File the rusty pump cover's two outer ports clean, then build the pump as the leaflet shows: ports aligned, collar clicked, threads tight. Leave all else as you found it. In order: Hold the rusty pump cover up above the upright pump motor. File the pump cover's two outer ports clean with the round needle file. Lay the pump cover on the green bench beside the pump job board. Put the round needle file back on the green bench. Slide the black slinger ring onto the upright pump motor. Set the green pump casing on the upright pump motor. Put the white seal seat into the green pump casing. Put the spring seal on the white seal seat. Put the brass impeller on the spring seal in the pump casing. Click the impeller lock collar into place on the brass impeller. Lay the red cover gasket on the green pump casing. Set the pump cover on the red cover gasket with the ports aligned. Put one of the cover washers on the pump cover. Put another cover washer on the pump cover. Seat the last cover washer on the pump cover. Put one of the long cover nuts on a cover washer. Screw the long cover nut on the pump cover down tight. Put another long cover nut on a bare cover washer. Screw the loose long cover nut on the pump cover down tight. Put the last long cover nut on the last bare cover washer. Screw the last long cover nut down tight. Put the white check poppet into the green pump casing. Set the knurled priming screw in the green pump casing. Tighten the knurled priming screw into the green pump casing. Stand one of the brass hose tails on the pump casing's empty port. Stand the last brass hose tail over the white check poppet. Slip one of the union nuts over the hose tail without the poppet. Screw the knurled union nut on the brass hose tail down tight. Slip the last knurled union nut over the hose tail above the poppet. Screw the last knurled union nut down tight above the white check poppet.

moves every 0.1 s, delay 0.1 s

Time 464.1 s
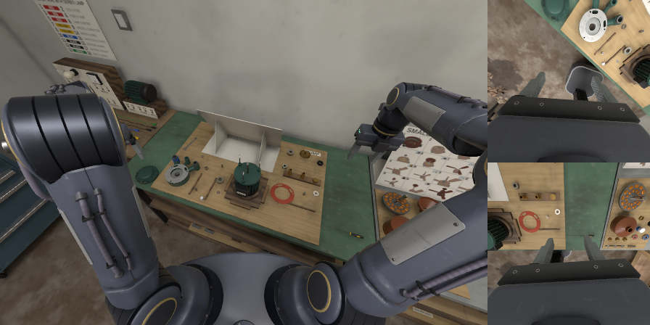C551 R600620350500600500597500474060e582539278 L401620351501600500597499526092e448538294 E500552

B500500530
B501500541
B501499552
B501499560
B501500569
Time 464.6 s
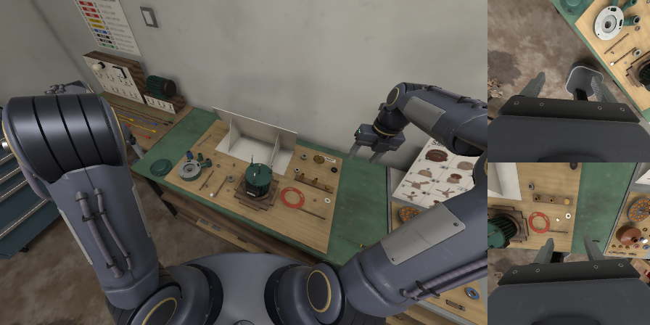C551 R600620350500600500597500474060e581539279 L401620351501600499597499526092e447538292 E500552

B501500573
B501499577
B501499577
B501500577
B501500574
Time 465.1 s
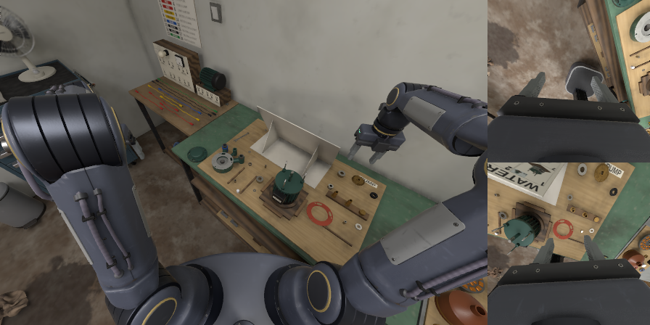C551 R600620350500600500597500474060e581539280 L401620351501600500597499526092e447538292 E500552

B501500570
B501499564
B501499554
B501500546
B500500533
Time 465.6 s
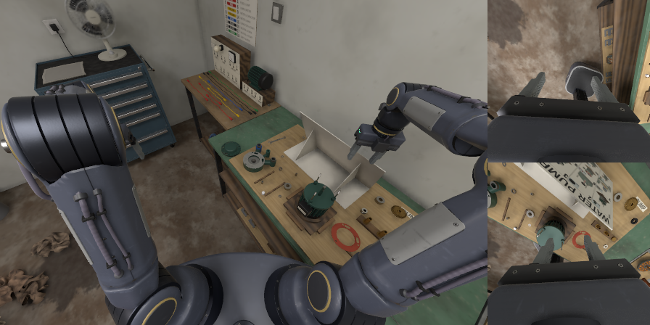C551 R600620350500600500597500474060e581539279 L401620351501600500597499526092e448538293 E500552

B500500521
hold
hold
hold
hold
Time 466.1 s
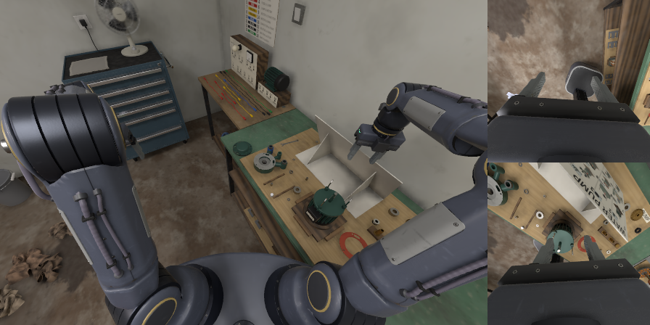C551 R600620350500600500597500474060e582539277 L401620351501600500597499526092e449538294 E500552

hold
E492500
E469500
E436500
E403500
E381500
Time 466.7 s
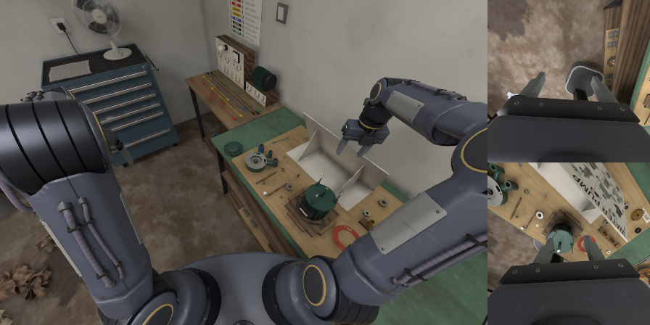C551 R581620365500600500599500489060e574539290 L384620334501600500591499540092e440538285 E491552

E373500
E382500
E409500
E445500
hold
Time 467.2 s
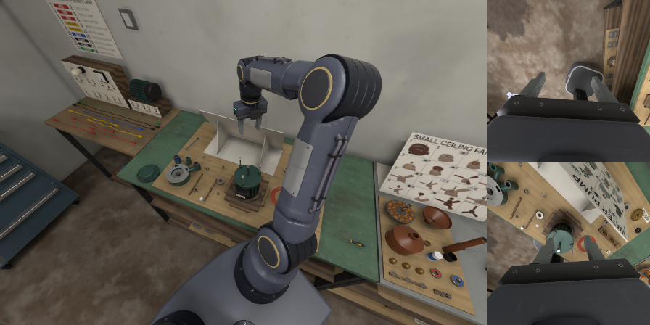C551 R494620388500600500588500547060e531539322 L348620252501600500553499585092e422538243 E457552

hold
hold
hold
hold
hold
R513500502500500500486
